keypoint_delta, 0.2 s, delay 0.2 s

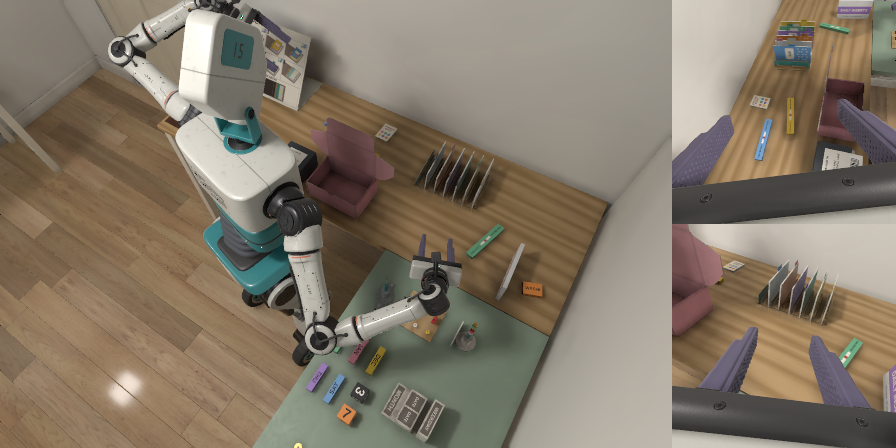R 220 1170 634, 18 46 87, 98 3 -22, 64. L -238 937 1207, 75 64 -18, -23 0 -97, 128. Base. Camera 1382, -5 86 52, 100 6 0

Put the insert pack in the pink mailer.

R586525496531539475493536472 L500500500 B500500500
